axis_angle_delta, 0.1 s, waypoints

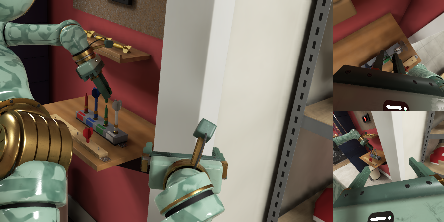R 367 -302 264, 63 75 -17, 77 -64 0, 110. L 568 268 144, 40 -37 -84, -68 -73 0, 25. Base. Camera -90 -760 616, 61 69 -39, 77 -63 9

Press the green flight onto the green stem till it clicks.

right position: 0.0 0.0 0.0
left position: 0.0 0.0 -0.3; rotation: -0.14 -0.47 0.87 0.8; gripper: 0.0
base: 0.0 0.0 0.0
